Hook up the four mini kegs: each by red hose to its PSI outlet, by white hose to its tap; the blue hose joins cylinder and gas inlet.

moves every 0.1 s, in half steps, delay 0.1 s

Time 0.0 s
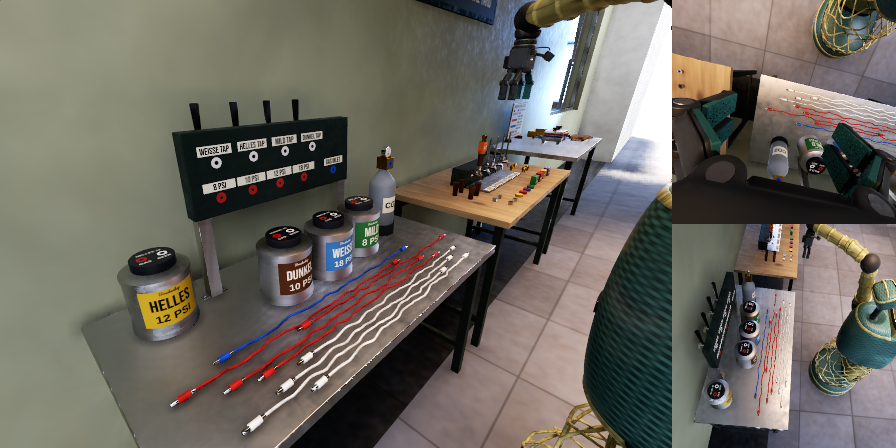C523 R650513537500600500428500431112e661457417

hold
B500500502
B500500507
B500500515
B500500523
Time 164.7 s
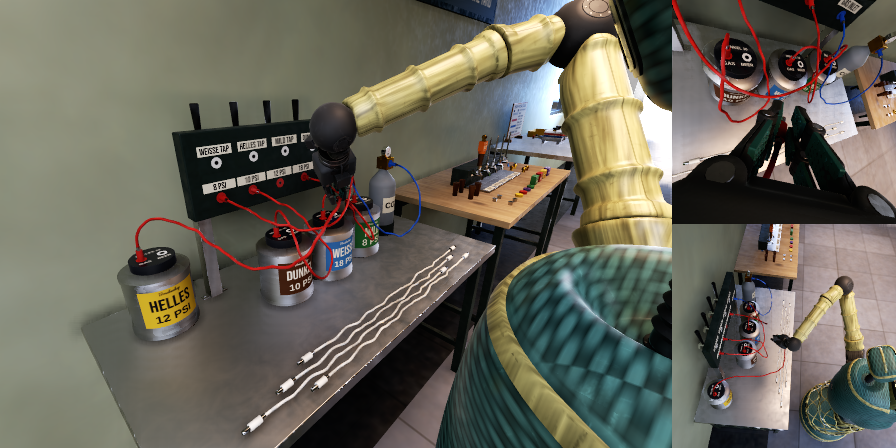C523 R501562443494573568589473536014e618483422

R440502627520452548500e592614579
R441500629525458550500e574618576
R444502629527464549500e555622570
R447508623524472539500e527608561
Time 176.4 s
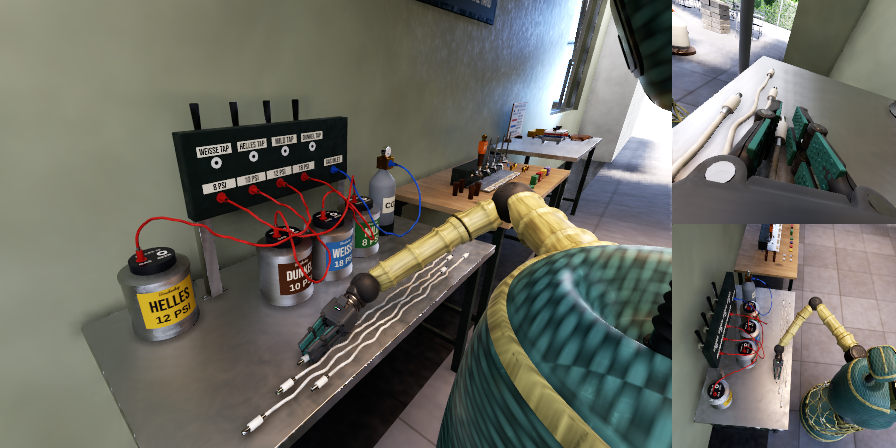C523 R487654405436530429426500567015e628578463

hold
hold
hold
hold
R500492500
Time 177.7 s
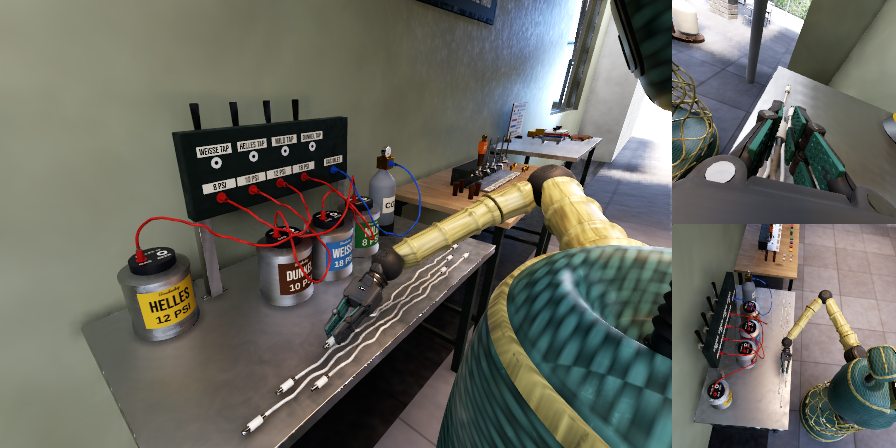C523 R504634402440540431422492562014e646564458

R523420521537476496500e515430482
R517416527538474495500
R516410532541474496500
R518396536545470498500
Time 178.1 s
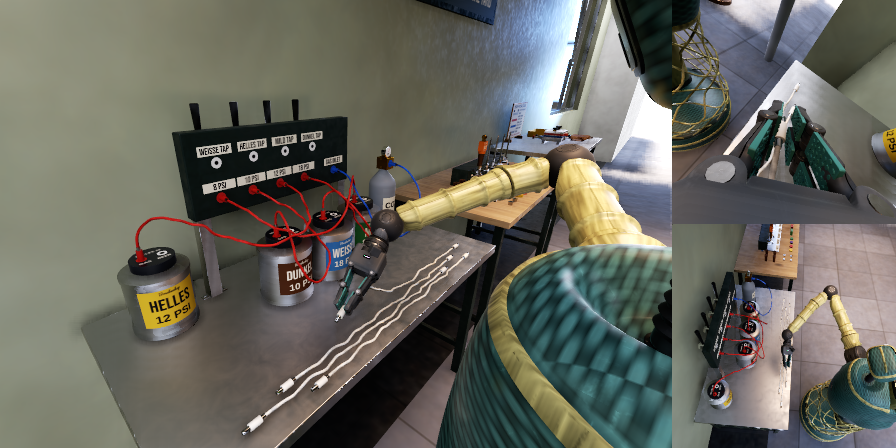C523 R509617407454560435413480544014e651550454

R520380541550468500500e504416470
R520374544551468501500e508424468
R514378547549470502500e505428468
R503390555548472503500e492432473
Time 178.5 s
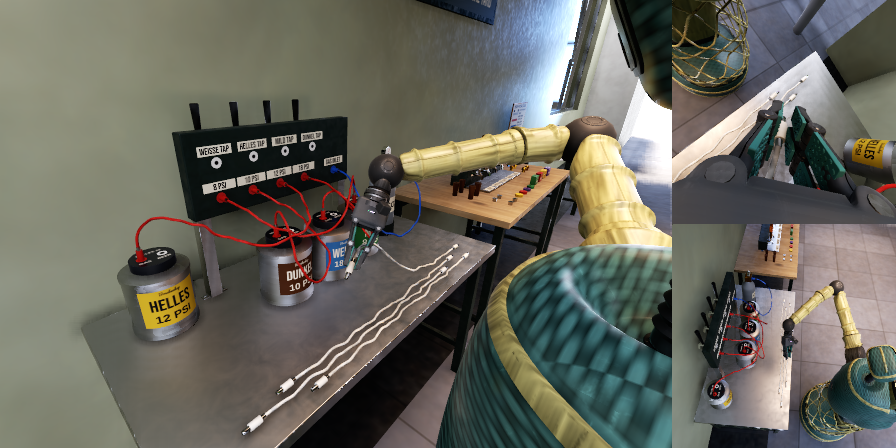C523 R514592415466580451406469515014e653533448

R485408568547474502500e473436481
R457432583547474502500e445436487
R436454595547474499500e424438491
R423466604549476498500e409440493
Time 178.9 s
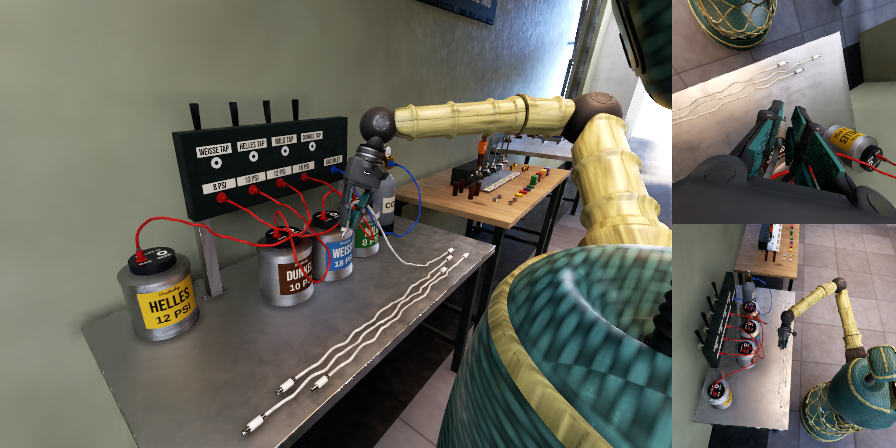C523 R509575431471592474407467486014e648520443

R418470607550476495500e402442492
R417472605552474492500e396446489
R418480605552474490500e396454486
R422498595547478490500e405468489
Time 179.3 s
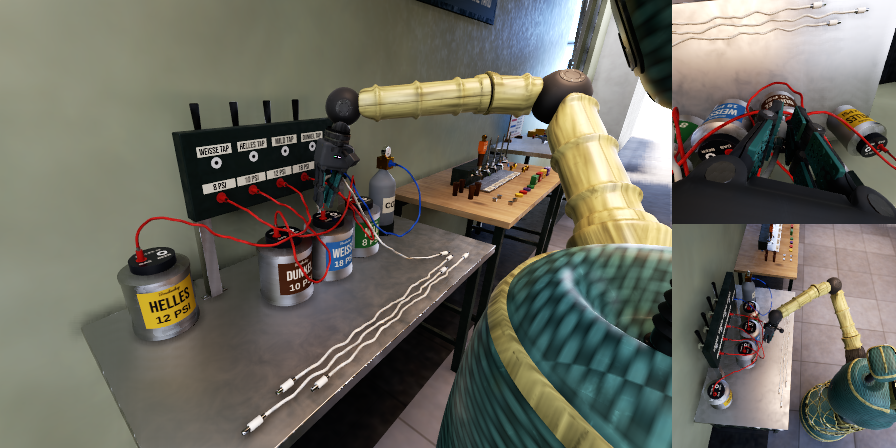C523 R493569454479598503411482459014e628508442

R434520582539482492500e416484496
R444556565527486494500e430504506
R454578548514492497500e441520514
R458578539e448528517
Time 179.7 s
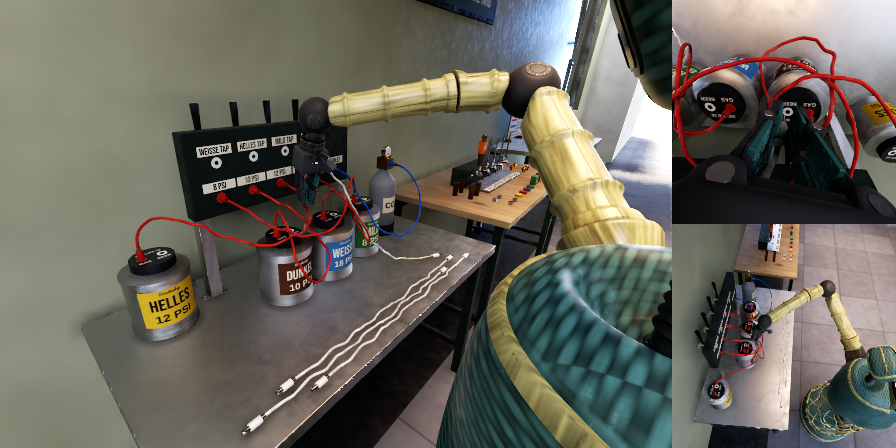C523 R480577470483596523416498446014e610505442

R462562535e454526516
R469534526e465518510
R477514517
R488502507
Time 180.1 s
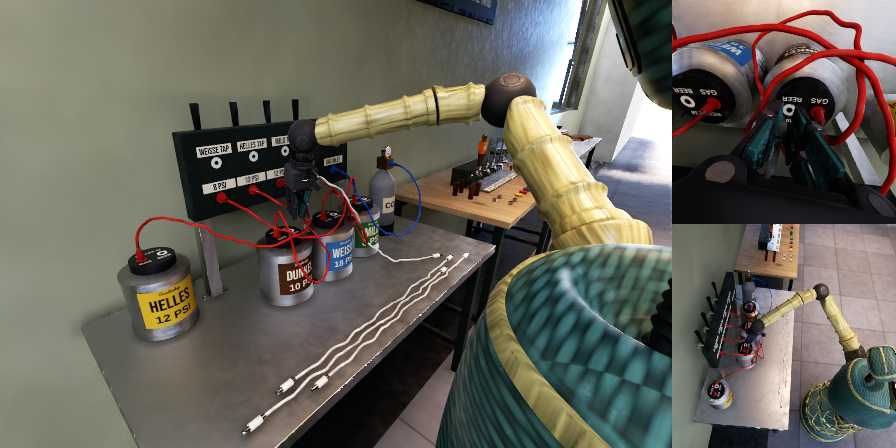C523 R473588477483596524416499446014e601510445

R494500501
hold
R500500500
hold
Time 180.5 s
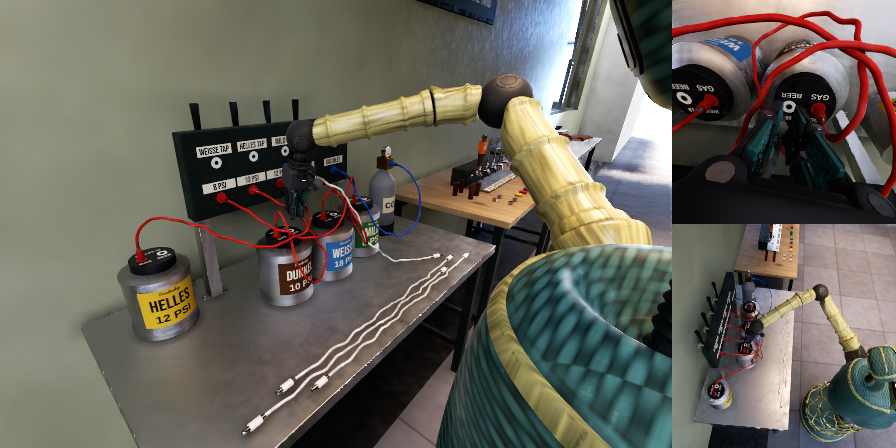C523 R472588478483595524416499446014e599511445

hold
R495510496
R492522493502500499500
R489530492
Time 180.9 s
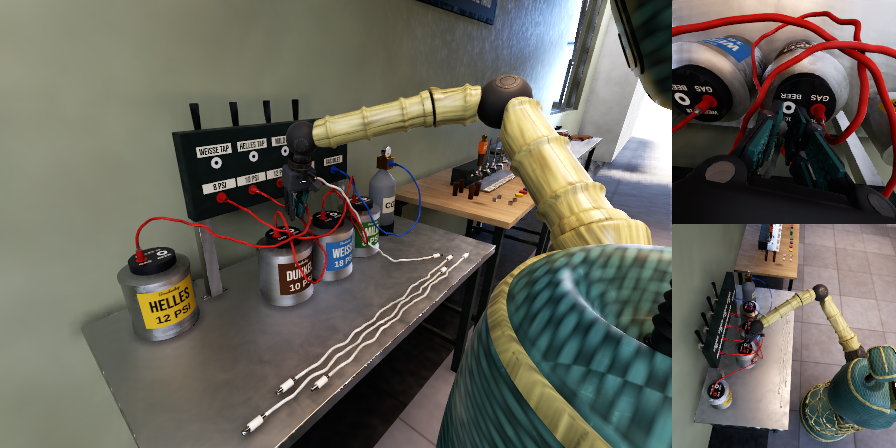C523 R471589477483595524416499446014e599511446

R492528493
R495524496
R499518498
R499514498e501512506
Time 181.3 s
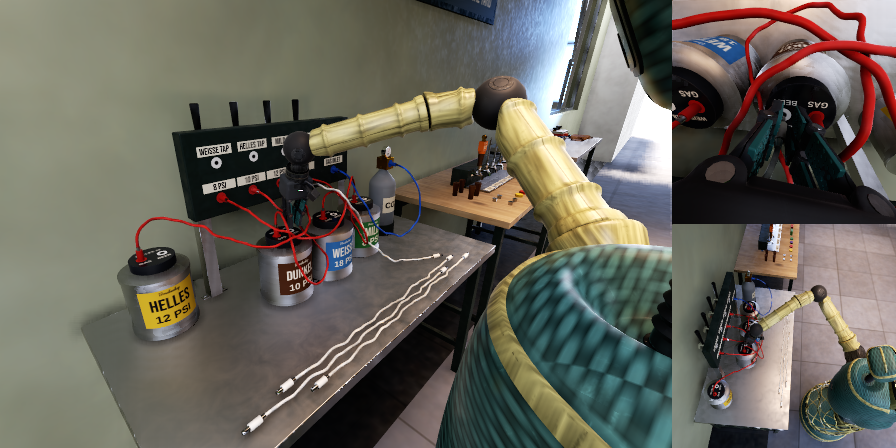C523 R470595476483595525416500446014e596511446

R499510498
R500510500
R500510500
R499510498
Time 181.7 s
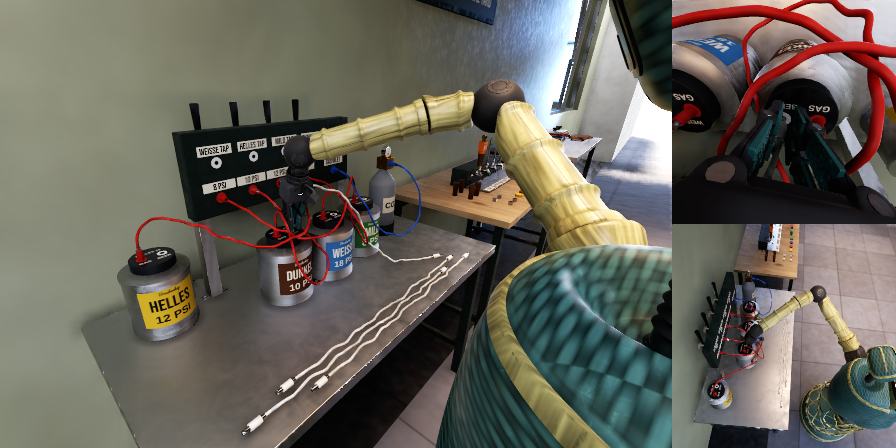C523 R470597476483595525416500446014e596513447

hold
hold
R500518500496498497500
R499528503495498496500
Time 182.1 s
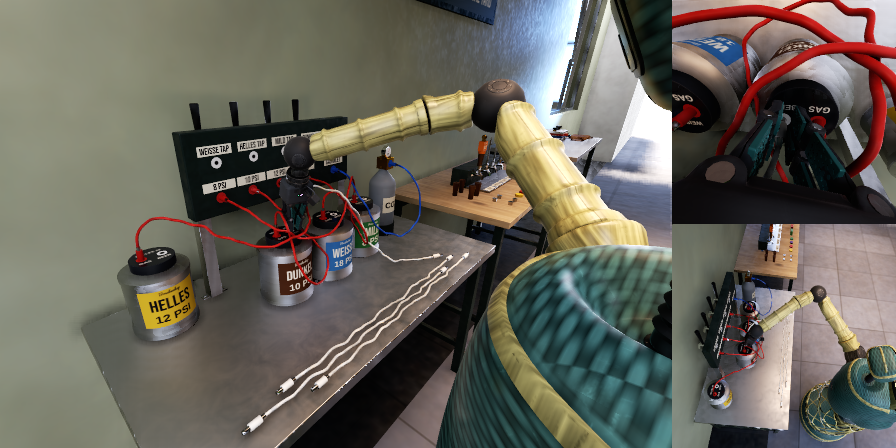C523 R470598476483595526416500446014e596513447

R500536504494500497500
R500540504493500495500
R500544504
R500548504493500492500
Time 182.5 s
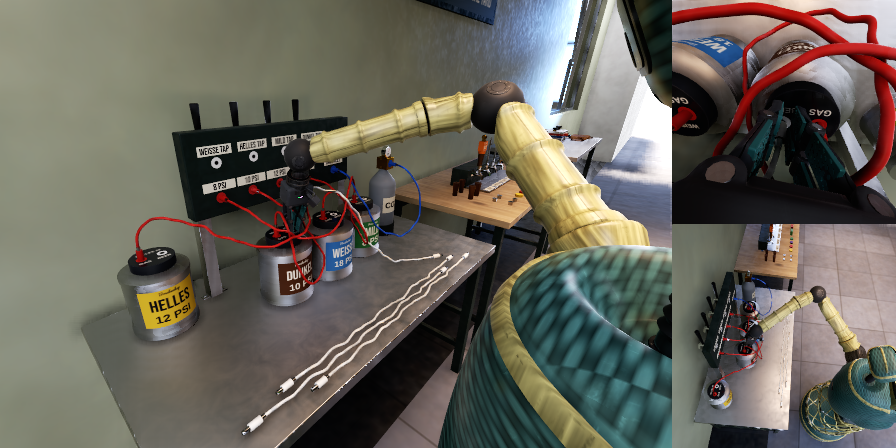C523 R470599477483595525416499445014e595514447

R502548504491500491500
R502546504488500491500
hold
hold
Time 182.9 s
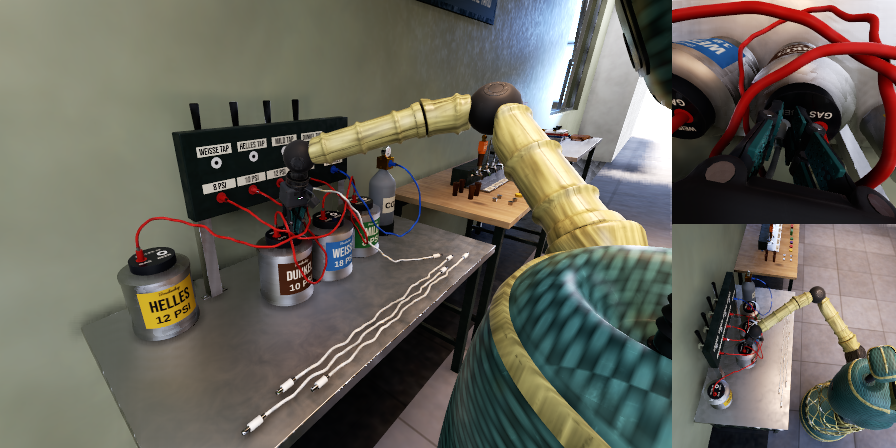C523 R470601477484596523417499445014e594515447

R501524502495500496500e495514507
R500510500498500496500e500508504
R500502500499500498500
R500496500500500500500
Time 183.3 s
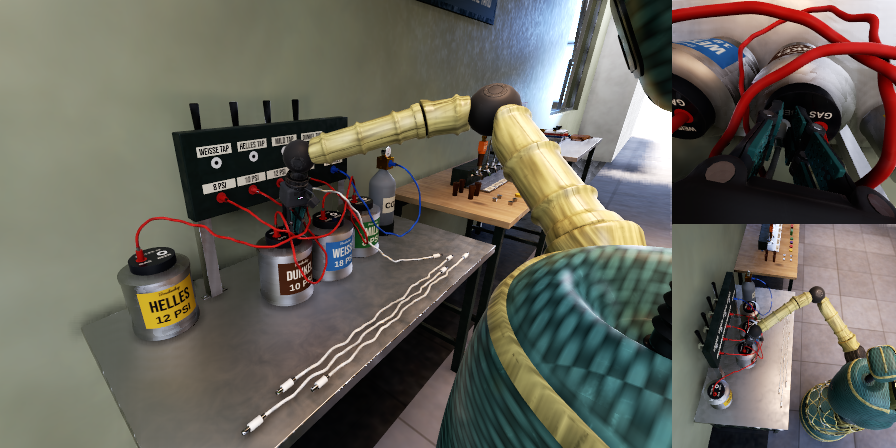C523 R470601477484596523417499445014e595515448

hold
R500494500500500500518
hold
hold
hold
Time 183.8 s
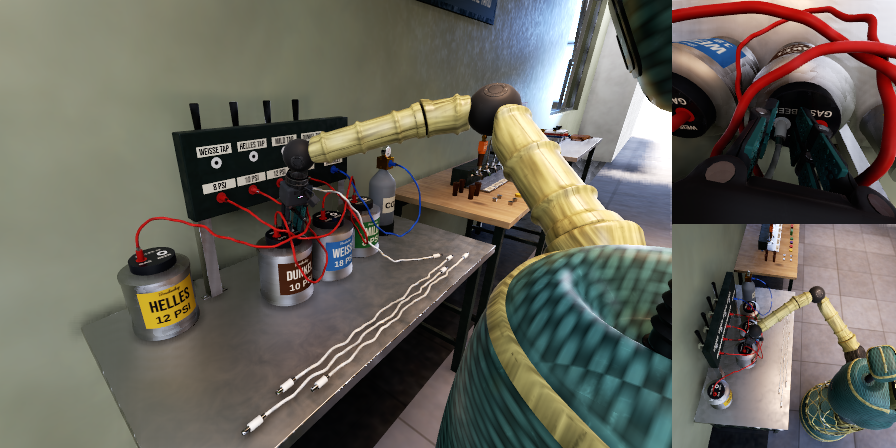C523 R470600477484596523417499445033e595515448

R501500497
R504492495
R510478490
R519458480
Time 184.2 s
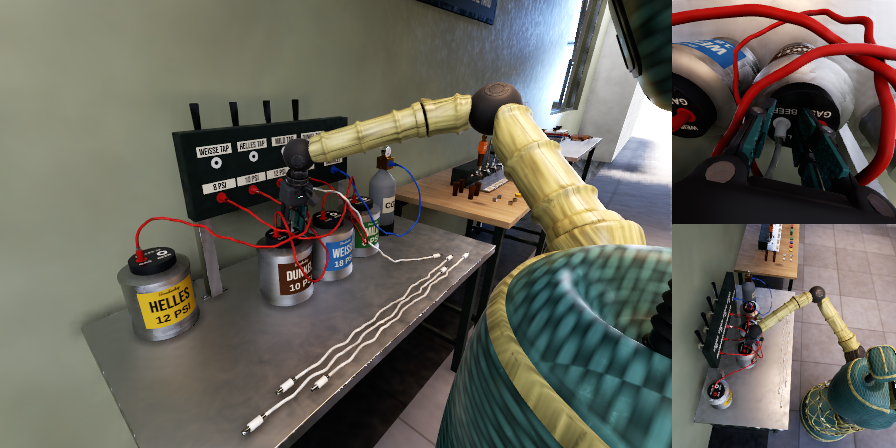C523 R470599476484596523416499445032e595514447

R527436474e536472487
R530412472e543468483
R533400468e543462479
R539398463503498494500e542456472
